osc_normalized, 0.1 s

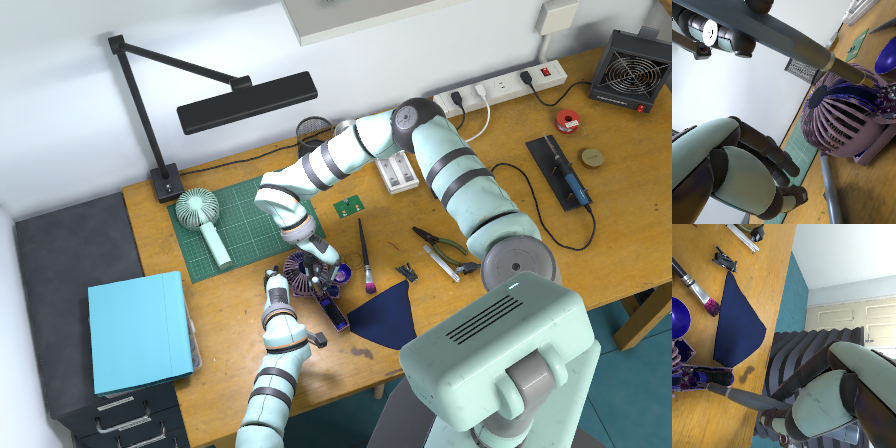R 383 -238 132, -6 51 -86, -99 -16 -2, 2, tips 13 29 105, 13 49 106, 5 37 53. L 478 -218 54, 42 -23 -88, -43 81 -41, 9, tips 12 -29 104, 17 -50 105, 4 -50 105. Camera 103 288 1460, 20 -44 -88, -91 -42 0

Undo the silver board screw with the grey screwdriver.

[-0.003, 0.001, 0.000, 0.014, -0.048, -0.224, 1.00, 0.000, 0.000, 0.000, 0.000, -0.006, 0.001, 0.000, 0.000, 0.000, 0.000, 0.000, 0.000, 0.000, 0.000, 0.000, 0.79, 0.000, 0.000, 0.000, 0.000, 0.000, 0.000, 0.000, 0.000, 0.000]
